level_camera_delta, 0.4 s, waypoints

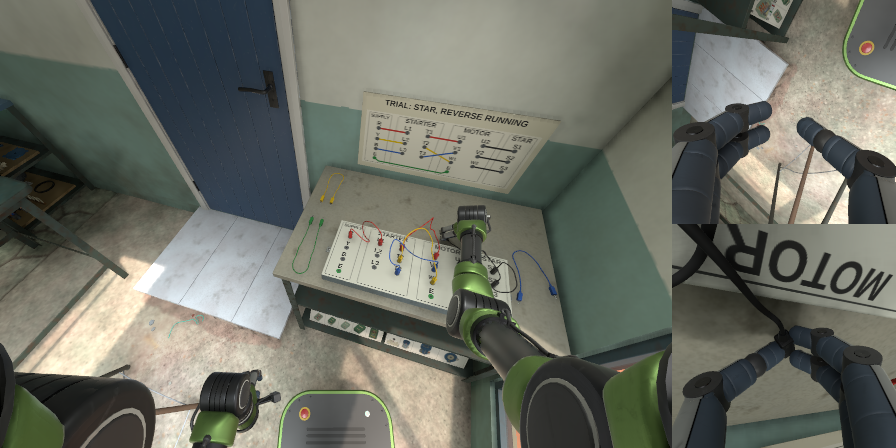R 427 844 583, -21 92 34, -98 -19 -10, 3, tips 0 -8 142, 12 12 147, -12 12 147. L -221 855 86, -7 90 43, 16 44 -89, 21, tips 0 20 145, 12 -19 147, -12 -19 147. Base. Head 0 53. Camera 1660, 0 80 60, 100 0 0

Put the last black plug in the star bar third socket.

R508427485507559535497t500523487i500468482m500473486 L500500499500500500499t500500500i500500500m500499500 B500500500
